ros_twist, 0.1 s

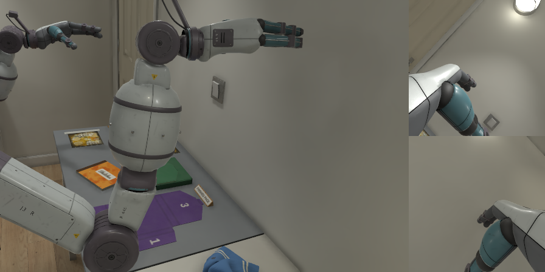R 702 -545 622, 99 6 -13, 8 -97 21, 119, tips 21 -14 152, 30 130 154, 6 130 155. L 658 178 506, 43 -89 -12, -88 -39 -26, 119, tips 21 13 152, 30 -130 154, 6 -130 154. Base. Camera 37 -977 713, 69 60 -40, 69 -72 9

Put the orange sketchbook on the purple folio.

right_twist: {linear: {x: 0.000, y: 0.000, z: 0.000}, angular: {x: 0.00, y: 0.00, z: 0.00}}
right_gripper: {position: 0.119}
right_thumb: {thumb_x: 0.000, thumb_y: 0.000, thumb_z: 0.000}
right_index: {index_x: 0.000, index_y: 0.000, index_z: 0.000}
right_middle: {middle_x: 0.000, middle_y: 0.000, middle_z: 0.000}
left_twist: {linear: {x: 0.000, y: 0.000, z: 0.000}, angular: {x: 0.00, y: 0.00, z: 0.00}}
left_gripper: {position: 0.119}
left_thumb: {thumb_x: 0.000, thumb_y: 0.000, thumb_z: 0.000}
left_index: {index_x: 0.000, index_y: 0.000, index_z: 0.000}
left_middle: {middle_x: 0.000, middle_y: 0.000, middle_z: 0.000}
cmd_vel: {linear: {x: -0.078, y: -0.005}, angular: {z: -0.25}}
